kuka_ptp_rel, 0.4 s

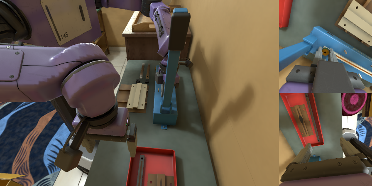R joints 125 64 48 107 -51 -92 -43, 482 -328 196, 0 0 -100, -96 -29 0, 94. L joints 83 14 83 76 -67 -89 -55, 533 -14 101, 2 -8 -100, -58 81 -8, 24. Torso joints 772. Base. Camera 624 -451 524, -32 67 -67, 91 40 -4

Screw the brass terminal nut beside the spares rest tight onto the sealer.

R: PTP_REL {A1 -0.01, A2 0.05, A3 -0.02, A4 0.08, A5 -0.09, A6 0.05, A7 0.03}
L: PTP_REL {A1 -1.34, A2 0.26, A3 1.74, A4 0.17, A5 -0.83, A6 -1.37, A7 -16.29}
L: GRIP(18.8)
